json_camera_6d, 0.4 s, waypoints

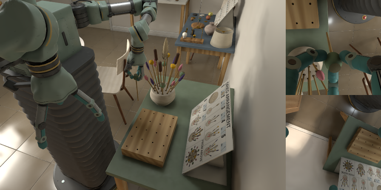R -190 60 493, 3 75 66, 45 -60 66, 142, tips 0 -82 147, 71 41 147, -71 41 147. L -36 -98 1006, -7 72 69, -99 5 -15, 24, tips 0 19 146, 18 -10 147, -17 -10 146. Base. Camera 862, -4 -75 -66
{"right": {"position": [-0.190, 0.060, 0.493], "rotation": [-0.891, -0.278, 0.358, 0.453, -0.602, 0.658], "gripper": 0.142, "thumb": [0.000, -0.082, 0.147], "index": [0.071, 0.041, 0.147], "middle": [-0.071, 0.041, 0.147]}, "left": {"position": [-0.036, -0.098, 1.006], "rotation": [0.144, 0.691, -0.708, -0.987, 0.049, -0.153], "gripper": 0.024, "thumb": [0.000, 0.019, 0.146], "index": [0.018, -0.010, 0.147], "middle": [-0.017, -0.010, 0.146]}, "base": [0.000, 0.000, 0.000]}

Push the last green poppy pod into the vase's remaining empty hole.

{"right": {"position": [-0.190, 0.060, 0.493], "rotation": [-0.891, -0.278, 0.358, 0.452, -0.602, 0.658], "gripper": 0.142, "thumb": [0.000, -0.082, 0.147], "index": [0.071, 0.041, 0.147], "middle": [-0.071, 0.041, 0.147]}, "left": {"position": [-0.003, -0.169, 1.078], "rotation": [0.005, 0.692, -0.722, -0.988, 0.114, 0.103], "gripper": 0.009, "thumb": [0.000, 0.010, 0.142], "index": [0.006, -0.002, 0.141], "middle": [-0.007, -0.004, 0.141]}, "base": [0.000, 0.000, 0.000]}
